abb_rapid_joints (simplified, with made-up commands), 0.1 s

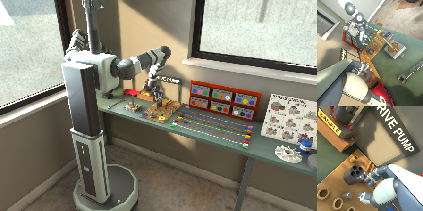R joints 109 26 27 111 29 38 -8, 495 -215 877, 1 -1 -100, 99 -15 1, 23, tips 13 21 104, 20 57 106, 6 57 105, -8 34 56. L joints 124 36 24 89 4 -44 -102, 518 206 1014, 0 0 -100, -7 100 0, 81, tips 13 10 103, 18 -89 104, 3 -89 105, -11 -90 102. Torso joints 817. Base. Camera -927 -934 1638, 79 40 -46, 46 -89 2
T_ROB_R: MoveAbsJ [108.7,25.6,26.8,111.3,28.9,38.3,-7.9], v10, fine, tool0;
T_ROB_R: g_MoveTo 23.5;
T_ROB_R: Set_thumb [12.9,21.0,104.2];
T_ROB_R: Set_index [20.2,57.3,105.5];
T_ROB_R: Set_middle [5.6,56.8,105.0];
T_ROB_R: Set_ring [-8.1,33.9,55.6];
T_ROB_L: MoveAbsJ [123.6,35.7,23.8,88.7,3.7,-43.8,-102.3], v10, fine, tool0;
T_ROB_L: g_MoveTo 80.6;
T_ROB_L: Set_thumb [12.6,10.3,103.3];
T_ROB_L: Set_index [17.7,-89.0,104.3];
T_ROB_L: Set_middle [3.4,-89.5,105.3];
T_ROB_L: Set_ring [-10.6,-90.1,102.1];
Set_torso [816.5];
Set_base [0.0,0.0,0.0];

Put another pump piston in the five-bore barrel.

T_ROB_R: MoveAbsJ [104.8,21.9,31.2,109.5,42.0,39.3,9.8], v200, fine, tool0;
T_ROB_R: g_MoveTo 23.6;
T_ROB_R: Set_index [20.2,57.2,105.5];
T_ROB_R: Set_middle [5.6,56.9,105.0];
T_ROB_R: Set_ring [-8.1,33.9,55.7];
